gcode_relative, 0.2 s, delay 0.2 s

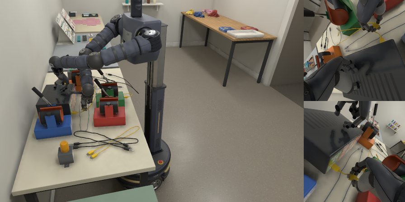R 444 15 868, 10 -3 -99, -24 -97 0, 10, tips 7 36 123, 25 59 125, 6 64 126, -10 43 56, -22 42 51. L 559 -146 963, 50 -29 -82, 87 15 47, 28, tips 15 -25 124, 23 -69 126, 6 -68 125, -10 -40 66, -22 -39 60. Base. Camera 737 1316 1711, -46 -72 -52, -86 51 4

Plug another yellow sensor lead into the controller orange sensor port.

T1 G91 G1 X-3.5 Y-17.2 Z0.7 A0.2 B-0.1 C-0.4 S0.5
T2 G91 G1 X0.0 Y0.0 Z0.0 A0.0 B0.0 C0.0 S27.8
